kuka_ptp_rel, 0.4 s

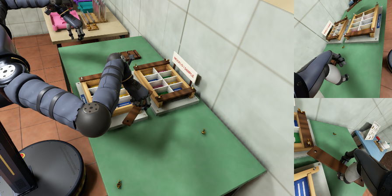R joints 105 69 -105 122 59 -100 110, 472 -378 152, 0 0 -100, 49 -87 0, 32, tips 15 23 124, 24 69 125, 7 69 125, -10 43 56, -22 42 51. L joints 83 77 -76 117 102 -61 -18, 460 270 172, 0 0 -100, -57 82 0, 30, tips 15 -24 124, 24 -70 125, 6 -69 125, -10 -40 66, -22 -39 60. Torso joints 655. Base. Camera 68 -884 801, 48 55 -68, 80 -60 9

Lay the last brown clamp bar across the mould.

R: PTP_REL {A1 0.44, A2 5.32, A3 1.29, A4 4.71, A5 -2.10, A6 7.92, A7 -14.74}
R: GRIP(16.9)
L: PTP_REL {A1 -0.01, A2 0.04, A3 0.00, A4 0.00, A5 0.03, A6 0.02, A7 -0.05}
